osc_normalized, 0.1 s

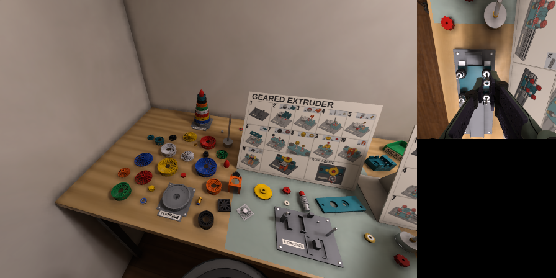R 505 -604 83, 0 0 -100, 100 0 0, 10. Base. Camera 238 20 522, 73 18 -65, 24 -97 0

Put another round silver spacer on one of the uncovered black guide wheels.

[0.001, -0.001, -0.003, 0.000, 0.000, 0.000, 0.88, 0.000, 0.000, 0.000]
